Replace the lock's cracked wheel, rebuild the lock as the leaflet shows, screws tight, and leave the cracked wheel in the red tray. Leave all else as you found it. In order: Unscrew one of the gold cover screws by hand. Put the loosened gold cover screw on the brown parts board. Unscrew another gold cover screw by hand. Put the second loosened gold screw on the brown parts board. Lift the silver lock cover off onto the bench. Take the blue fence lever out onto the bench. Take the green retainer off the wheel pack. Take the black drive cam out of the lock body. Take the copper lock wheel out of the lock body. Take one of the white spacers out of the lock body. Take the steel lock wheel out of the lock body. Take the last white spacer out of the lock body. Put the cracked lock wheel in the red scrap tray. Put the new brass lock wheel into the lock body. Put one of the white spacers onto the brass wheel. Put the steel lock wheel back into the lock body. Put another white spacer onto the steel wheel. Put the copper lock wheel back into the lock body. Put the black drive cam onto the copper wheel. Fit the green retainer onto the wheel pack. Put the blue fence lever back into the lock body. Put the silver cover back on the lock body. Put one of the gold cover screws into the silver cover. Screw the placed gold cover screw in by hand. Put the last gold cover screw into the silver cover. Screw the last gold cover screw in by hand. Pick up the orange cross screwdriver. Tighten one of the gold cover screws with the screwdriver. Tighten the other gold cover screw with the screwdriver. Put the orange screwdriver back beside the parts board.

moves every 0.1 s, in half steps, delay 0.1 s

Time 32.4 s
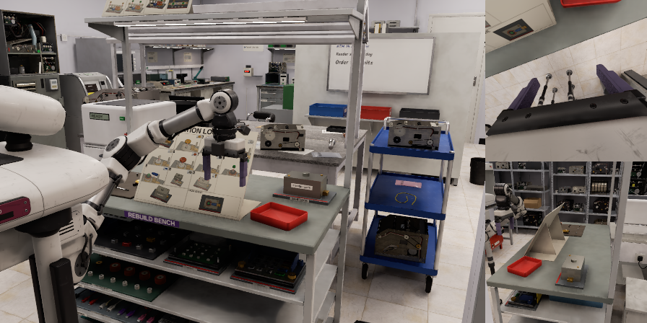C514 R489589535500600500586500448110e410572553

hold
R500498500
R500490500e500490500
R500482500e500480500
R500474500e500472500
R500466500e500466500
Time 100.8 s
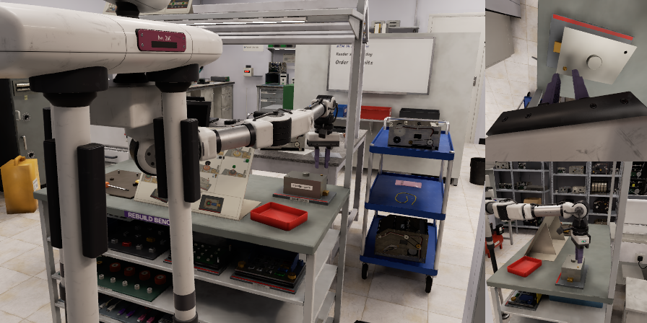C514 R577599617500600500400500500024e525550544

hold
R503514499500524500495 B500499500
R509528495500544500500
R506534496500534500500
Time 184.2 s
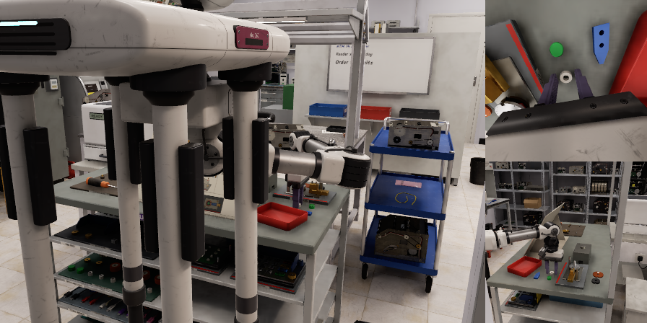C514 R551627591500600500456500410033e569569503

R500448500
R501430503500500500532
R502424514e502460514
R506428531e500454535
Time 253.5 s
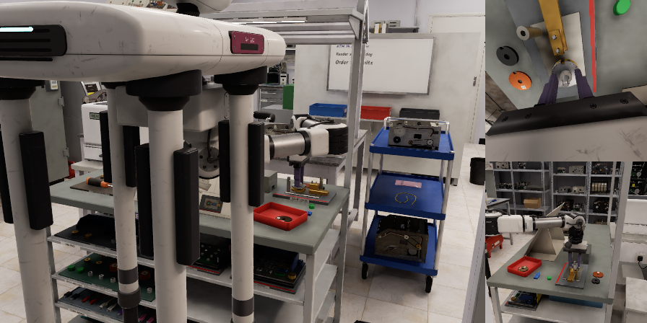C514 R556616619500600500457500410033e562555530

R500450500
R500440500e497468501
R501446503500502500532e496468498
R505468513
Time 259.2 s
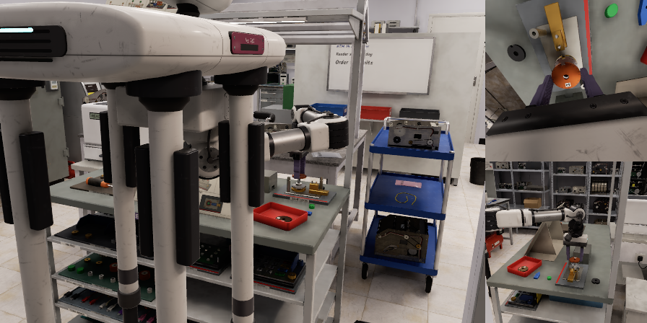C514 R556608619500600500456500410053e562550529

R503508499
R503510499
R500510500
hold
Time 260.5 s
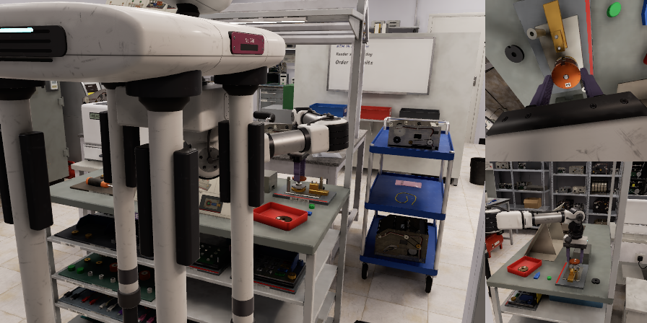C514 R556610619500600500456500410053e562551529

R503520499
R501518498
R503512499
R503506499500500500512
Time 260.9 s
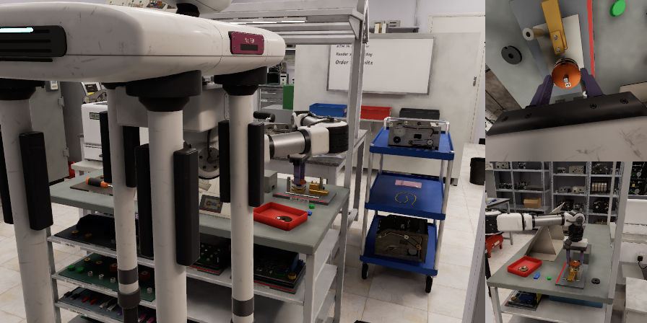C514 R556614619500600500456500410053e562553529

hold
hold
hold
R500502500
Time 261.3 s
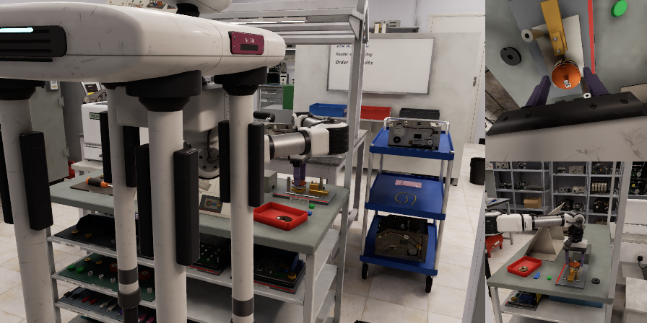C514 R556614619500600500456500410065e562554529

hold
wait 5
R498500499
hold
R500500500
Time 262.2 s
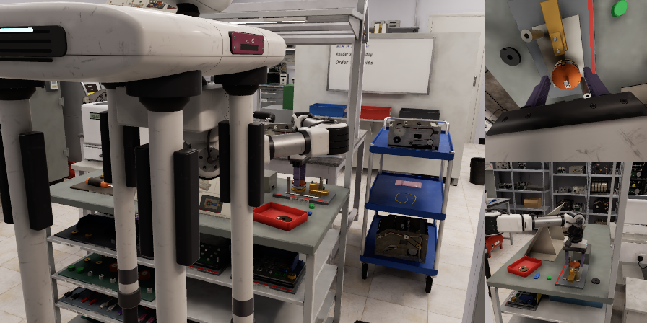C514 R556615619500600500456500410065e562554529

hold
R500498500
R500488500
R500472500
R500454500e498472499
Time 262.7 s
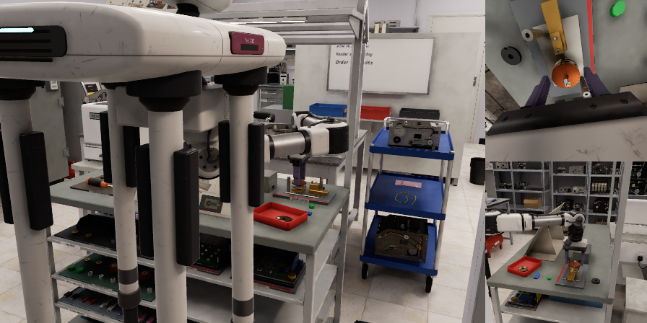C514 R556613619500600500456500410065e562553529

R501444503500500500486e496466505
R511450509
R525466522
R551488543
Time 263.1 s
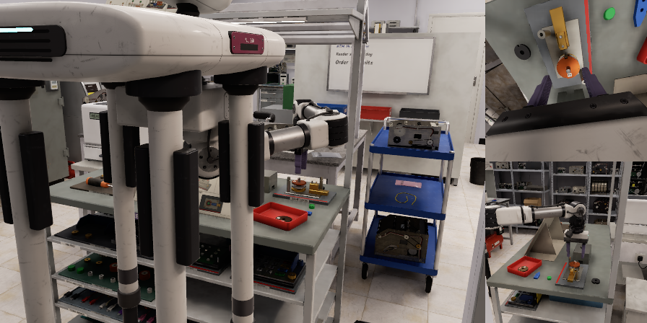C514 R558602620500600500456500410053e562548530

R571510561
R579534569e461520581
R577552568e451526590
R558560551
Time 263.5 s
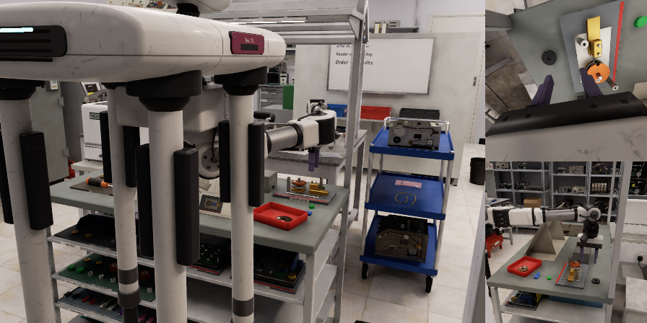C514 R573606633499600500456499410051e556550543

R535558529
R518542513
R506524505
hold
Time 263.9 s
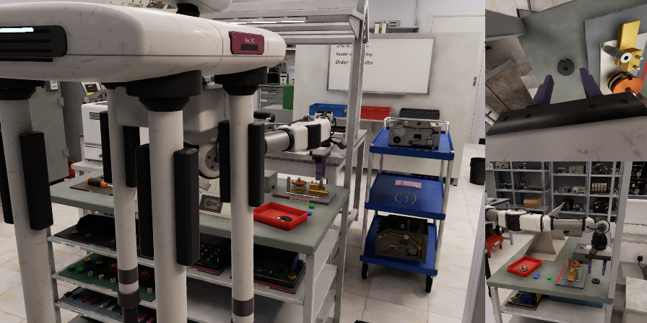C514 R580616638499600500456500410051e548556554

R500504500
hold
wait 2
R499508502
R499518502
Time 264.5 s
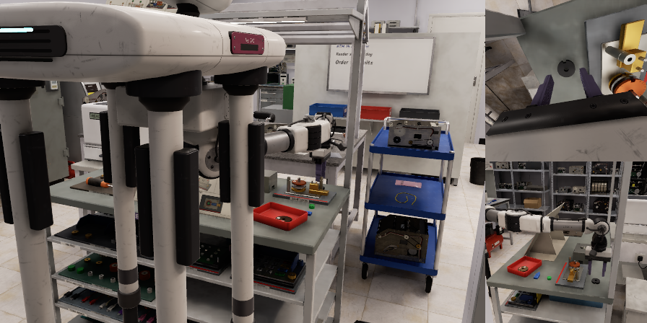C514 R580617638500600500456500410051e548557554

R499530502
R499536502
R497532501
R500522500
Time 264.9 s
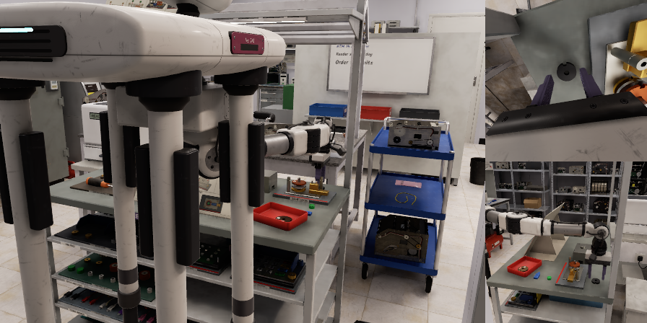C514 R580623639500600500456500410051e548560555

R500512500
R500504500500498500460
R500502500500498500460
R500500500500500500460
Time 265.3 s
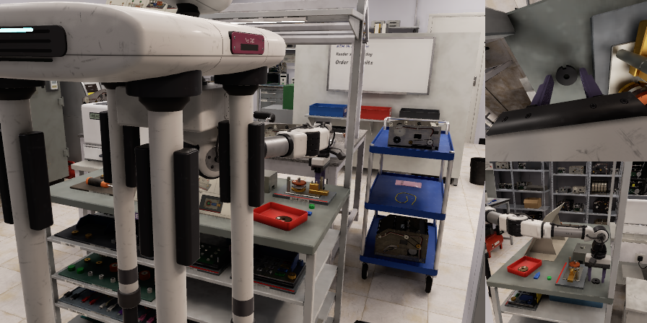C514 R580626639500600500457500410051e548562555

hold
hold
R500500500500500500490
R500500500500500500490
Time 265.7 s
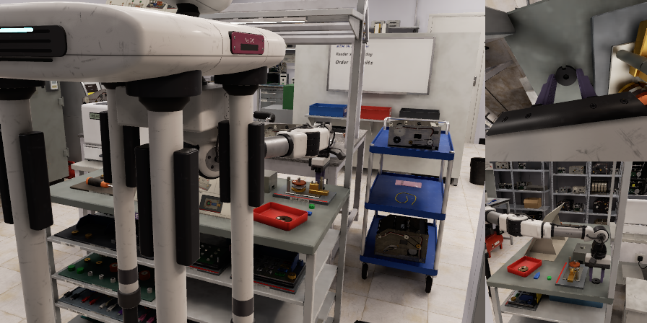C514 R580626639500600500457500410039e548562555

R500500500500500500490
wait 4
R500486500
R500468500
R500444500
R496426498e502454496
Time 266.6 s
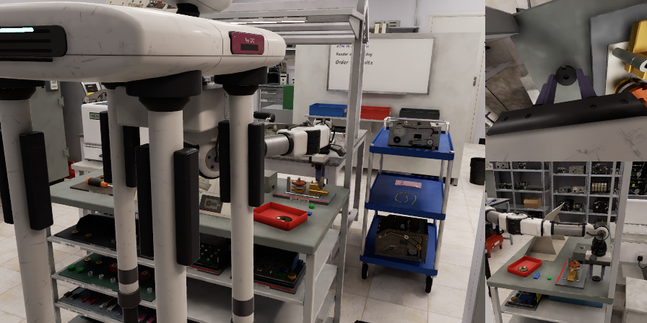C514 R580622639500600500457500410039e548561555

R489416491
R475418478
R452438456
R430460437
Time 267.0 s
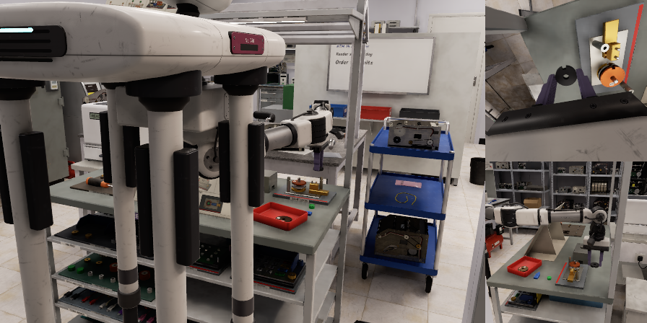C514 R576604636501600501457501410039e551551550

R420482429e543478419
R423496432
R442516449
R463530470
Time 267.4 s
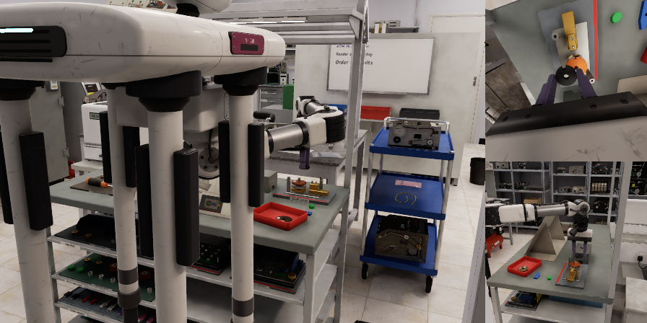C514 R559600621501600501457501410039e560546533

R482536485
R495532496
R500520500
hold
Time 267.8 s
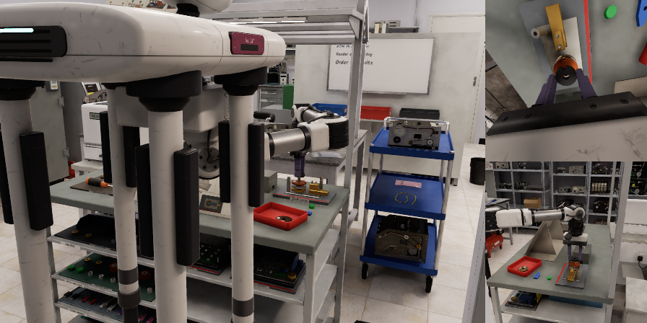C514 R556607619500600500457500410039e562550529

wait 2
R500502500
R500506500
R500510500
R500510500
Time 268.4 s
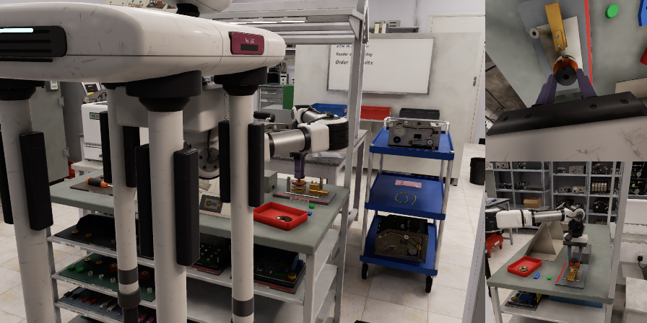C514 R556608619500600500457500410039e562551529

R503510499
hold
hold
hold
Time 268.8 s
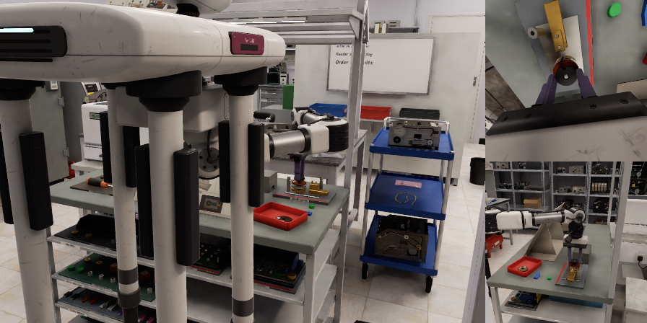C514 R556610619500600500457500410039e562552529

R501506498
R501512498
R501514498
R503512499
R503510499
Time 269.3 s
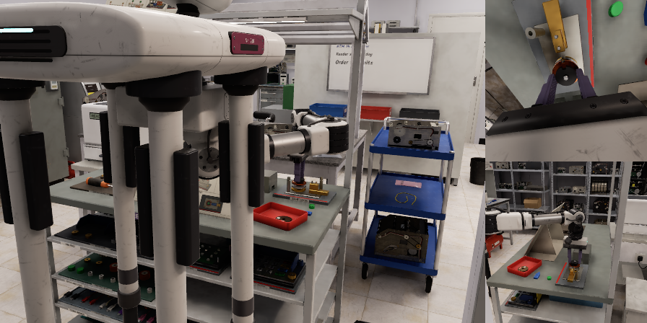C514 R556612619500600500457500410039e562553529

R503506499500502500512
Re500494500
hold
hold
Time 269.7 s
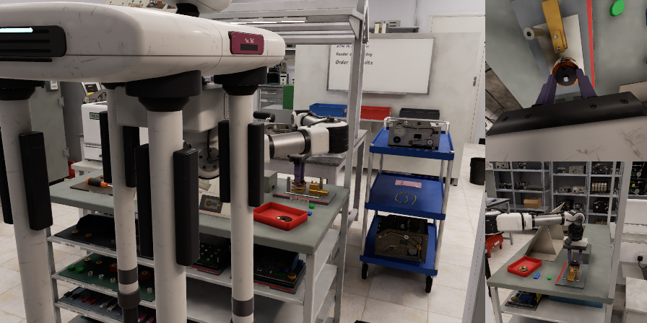C514 R556612619500600501456500410039e562553529

hold
hold
hold
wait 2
R498488499
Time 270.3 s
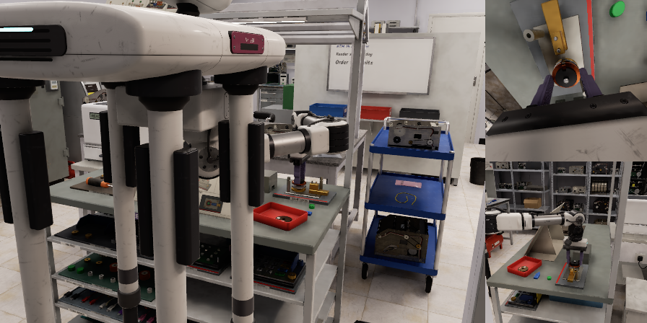C514 R556613619500600500456500410051e562553529

R498474499
R500458500
R501450498500500500480
R502456490
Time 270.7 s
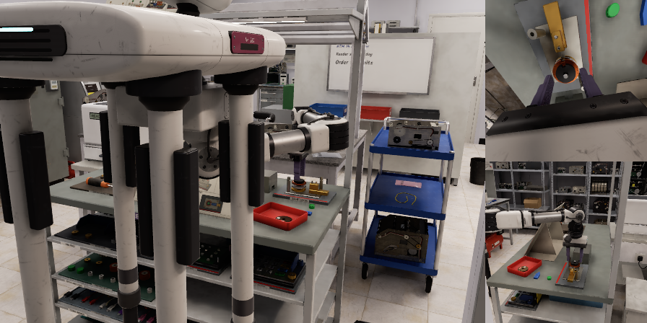C514 R556608619500600500456500410051e562550529

R506468476
R510484454e513486457
R513498431e518492436
R519512414e520500417
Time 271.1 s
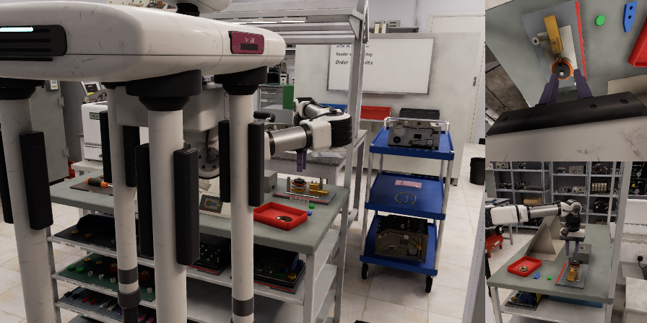C514 R557601613500600500456501410031e564547523

R520528408
R518552412
R517570424
R511560446497498501500
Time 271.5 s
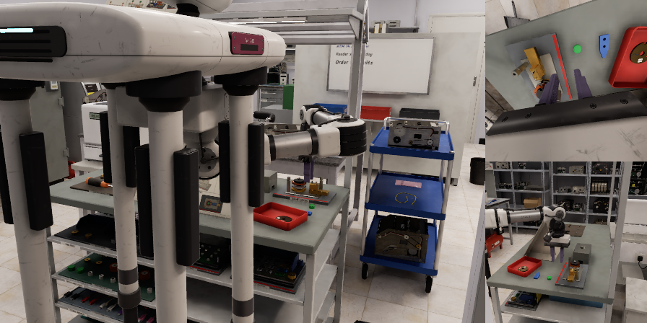C514 R561607594500600501456501410031e567550504

R507538466e501514468
R503518484e500502485
hold
hold
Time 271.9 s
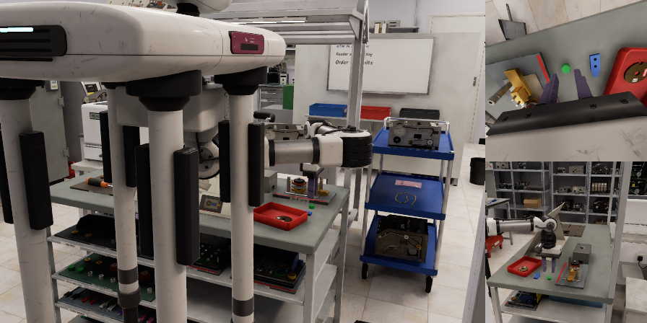C514 R563616586500600500457500410031e568554496

hold
hold
R500510500
R499522502
R499534502
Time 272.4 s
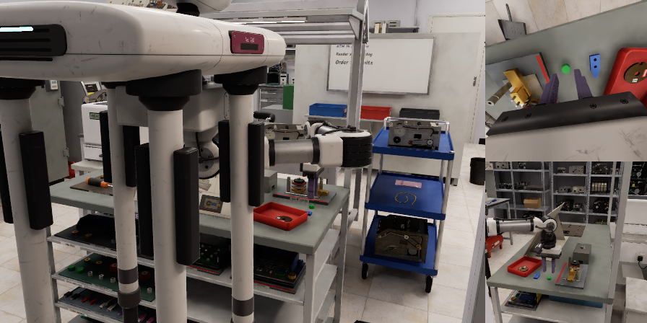C514 R563617585500600500457500410031e568554496

R499538502
R497534501
R500524500
R500512500
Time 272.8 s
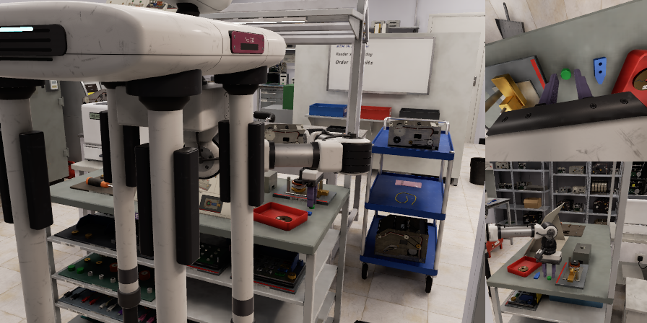C514 R562625586500600500457500410031e568559497

R500506500500500500469
hold
hold
hold
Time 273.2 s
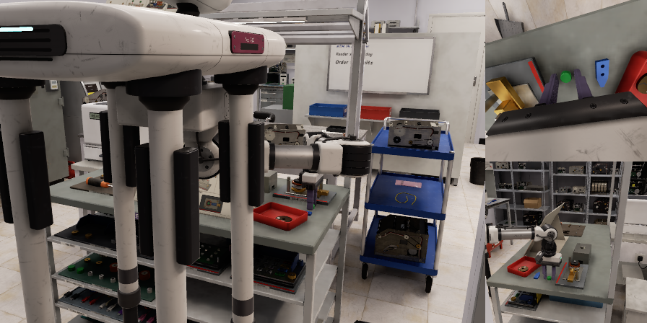C514 R562626586500600500457500410031e568560497

hold
hold
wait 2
R500484500e501486498
R500466500
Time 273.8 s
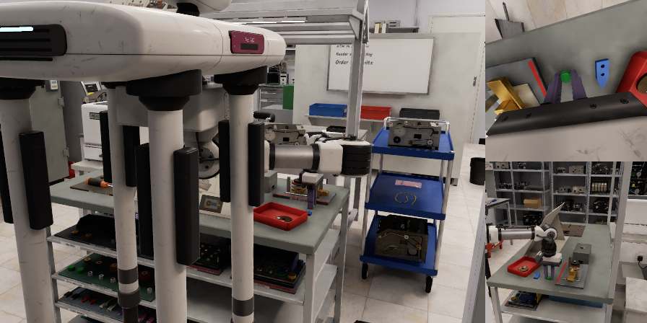C514 R562626586500600500457500410019e568560497

R500444500
R499426502e499464497
R495418515e497454516
R492420536e496456533
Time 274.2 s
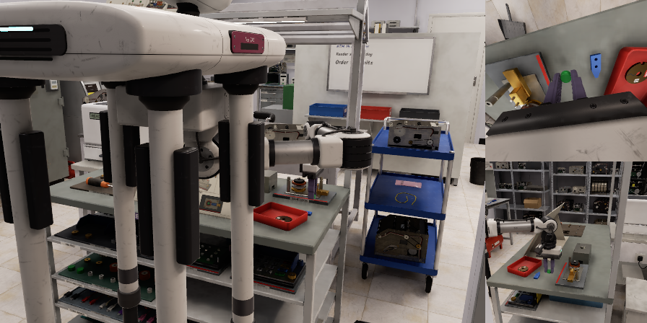C514 R562615586500600500457500410019e568553496

R486438570500502500500e493468569
R479458600e487480602
R476480612e481494610
R477496608e475498603
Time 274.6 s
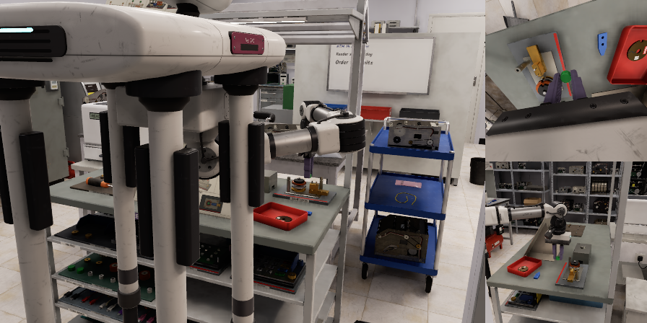C514 R560601600500600500456500410019e566546511

R483514580
R491528549
R496536523
R501532507
